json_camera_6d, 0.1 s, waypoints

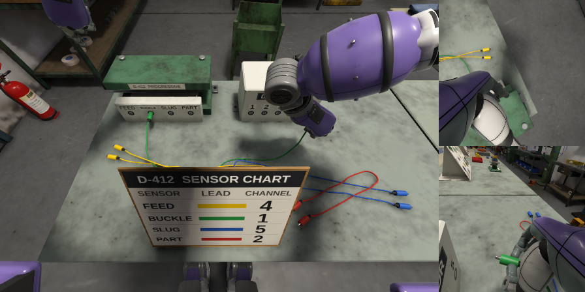R 265 -57 496, 23 17 96, 84 47 -28, 2, tips 18 34 106, 18 58 108, 6 45 63, -10 44 55. L -314 -294 372, -31 -43 85, 13 -90 -41, 72, tips 15 12 123, 15 -106 124, 6 -43 74, -10 -40 66. Base. Head 0 59. Camera 488, 0 -51 -86
{"right": {"position": [0.265, -0.057, 0.496], "rotation": [0.497, -0.867, 0.034, 0.838, 0.469, -0.278], "gripper": 0.002, "thumb": [0.018, 0.034, 0.106], "index": [0.018, 0.058, 0.108], "middle": [0.006, 0.045, 0.063], "ring": [-0.010, 0.044, 0.055]}, "left": {"position": [-0.314, -0.294, 0.372], "rotation": [-0.941, 0.018, -0.337, 0.128, -0.905, -0.406], "gripper": 0.072, "thumb": [0.015, 0.012, 0.123], "index": [0.015, -0.106, 0.124], "middle": [0.006, -0.043, 0.074], "ring": [-0.010, -0.040, 0.066]}, "base": [0.000, 0.000, 0.000], "head": [0.001, 1.031]}

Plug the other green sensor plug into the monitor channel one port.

{"right": {"position": [0.215, -0.056, 0.506], "rotation": [0.379, -0.923, 0.068, 0.909, 0.358, -0.212], "gripper": 0.000, "thumb": [0.019, 0.041, 0.102], "index": [0.020, 0.048, 0.103], "middle": [0.006, 0.045, 0.063], "ring": [-0.010, 0.044, 0.055]}, "left": {"position": [-0.313, -0.293, 0.372], "rotation": [-0.944, 0.012, -0.331, 0.131, -0.904, -0.406], "gripper": 0.071, "thumb": [0.015, 0.012, 0.123], "index": [0.016, -0.106, 0.124], "middle": [0.006, -0.043, 0.074], "ring": [-0.010, -0.040, 0.067]}, "base": [0.000, 0.000, 0.000], "head": [0.002, 1.031]}
